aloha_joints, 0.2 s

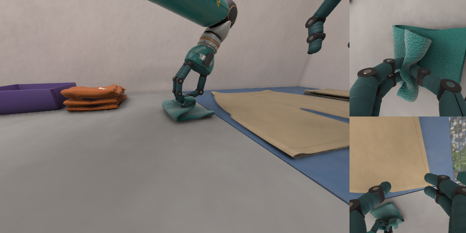R joints 112 88 -63 115 109 -99 -127, 446 -275 182, 0 1 -100, -100 -4 0, 53, tips 0 -36 145, 12 34 147, -12 34 146. L joints 124 12 -92 44 -79 108 -12, 540 -2 54, -18 42 -89, 34 -82 -46, 2, tips 0 11 144, 12 -9 146, -12 -8 147. Torso joints 380. Base. Head 3 23. Camera 187 5 139, 92 5 -39, 5 -100 0
[2.157, 0.217, -1.603, 0.766, -1.386, 1.883, -0.207, 0.01, 0.000, 0.011, 0.144, 0.012, -0.009, 0.146, -0.012, -0.008, 0.147, 1.954, 1.541, -1.102, 2.000, 1.897, -1.727, -2.221, 0.42, 0.000, -0.036, 0.145, 0.012, 0.034, 0.147, -0.012, 0.034, 0.146, 0.380, 0.000, 0.000, 0.000, 0.051, 0.399]

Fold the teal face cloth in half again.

[2.146, 0.134, -1.628, 0.633, -1.406, 1.904, -0.274, 0.00, 0.000, -0.016, 0.129, 0.012, 0.012, 0.135, -0.012, 0.014, 0.135, 1.953, 1.542, -1.101, 2.000, 1.897, -1.726, -2.222, 0.42, 0.000, -0.036, 0.145, 0.012, 0.035, 0.147, -0.012, 0.035, 0.146, 0.380, 0.000, 0.000, 0.000, 0.053, 0.398]
